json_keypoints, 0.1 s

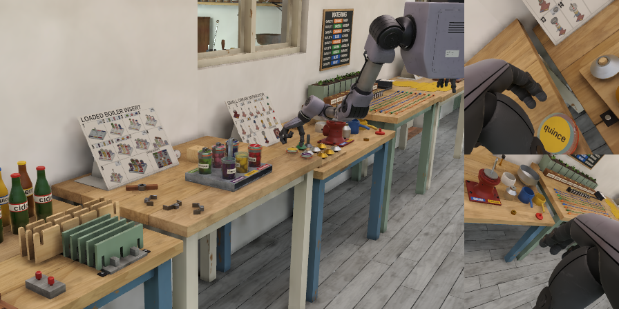R 496 -329 317, 6 0 -100, 100 0 6, 96, tips 15 -12 123, 26 105 124, 5 106 125, -16 106 122, -40 102 103. L 596 376 49, 0 0 -100, -70 -71 0, 71, tips 15 -4 124, 24 -90 126, 5 -90 125, -11 -40 66, -27 -37 59. Base. Camera -1824 1138 709, 94 -18 -28, -19 -98 2
{"right": {"points": [488.3, -329.6, 436.7, 438.0, -329.4, 313.3, 553.8, -329.4, 320.6], "thumb": [15.0, -12.1, 123.1], "index": [25.9, 105.4, 124.4], "middle": [5.0, 106.3, 125.3], "ring": [-16.1, 106.2, 121.7], "little": [-39.7, 102.0, 103.2]}, "left": {"points": [596.7, 375.5, 168.5, 564.3, 343.3, 48.6, 628.1, 408.1, 48.4], "thumb": [15.3, -3.8, 124.0], "index": [24.4, -89.7, 125.6], "middle": [5.0, -89.8, 125.1], "ring": [-11.3, -40.1, 65.8], "little": [-27.0, -37.5, 59.4]}, "base": [0.0, 0.0, 0.000]}

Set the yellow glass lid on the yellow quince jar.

{"right": {"points": [488.3, -329.7, 436.8, 438.0, -329.5, 313.4, 553.8, -329.5, 320.7], "thumb": [15.0, -12.0, 123.1]}, "left": {"points": [596.7, 375.4, 162.0, 564.7, 343.7, 42.1, 627.8, 407.4, 41.9], "thumb": [15.2, -5.4, 124.0], "index": [24.7, -89.5, 125.6], "middle": [5.0, -88.7, 125.1], "ring": [-11.4, -40.1, 65.9], "little": [-27.2, -37.4, 59.5]}, "base": [0.0, 0.1, 0.000]}
